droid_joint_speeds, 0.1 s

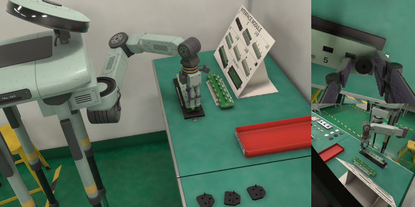R joints -72 102 71 124 69 98 -65, 595 50 74, 0 0 -100, 17 -99 0, 38. Torso joints 569. Base. Camera 253 -1074 939, 13 79 -59, 96 -24 -11

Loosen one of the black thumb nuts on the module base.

[0.00, 0.00, -0.02, 0.00, 0.02, 0.01, 2.24, 0.68, -0.010, 0.000, 0.000, 0.00]
